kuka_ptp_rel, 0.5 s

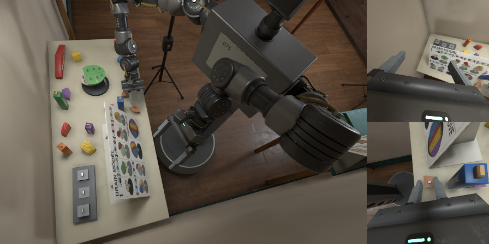R joints 49 68 -114 112 1 -7 -137, 332 -297 888, 29 58 -77, 90 -44 0, 28. L joints 129 5 -102 127 -83 -13 5, 512 59 1331, 71 -1 -71, -32 -89 -31, 110. Torso joints 919. Base. Camera 690 130 1955, -41 -15 -90, -71 68 21

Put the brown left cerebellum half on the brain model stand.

R: PTP_REL {A1 -0.60, A2 -0.74, A3 0.03, A4 -1.05, A5 0.62, A6 0.41, A7 -0.27}
L: PTP_REL {A1 -0.01, A2 -0.03, A3 0.00, A4 -0.11, A5 0.01, A6 0.02, A7 -0.10}
